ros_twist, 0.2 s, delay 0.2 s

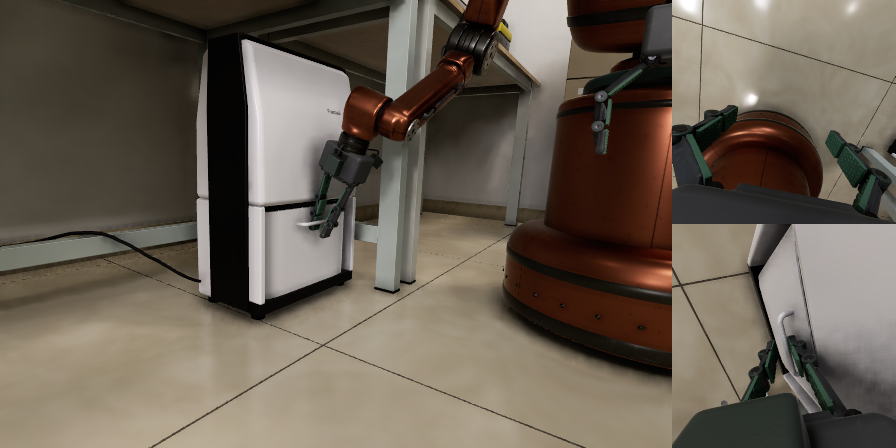R 359 -581 185, 1 -40 -92, 1 -92 40, 25. L 353 -9 351, 0 0 -100, 0 -100 0, 138. Camera 1029 -55 335, -80 -58 -17, -59 81 3

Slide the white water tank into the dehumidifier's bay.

right_twist: {linear: {x: 0.001, y: 0.028, z: 0.020}, angular: {x: 0.00, y: 0.00, z: 0.00}}
right_gripper: {position: 0.028}
left_twist: {linear: {x: 0.000, y: -0.001, z: 0.000}, angular: {x: 0.00, y: 0.00, z: 0.00}}
left_gripper: {position: 0.138}
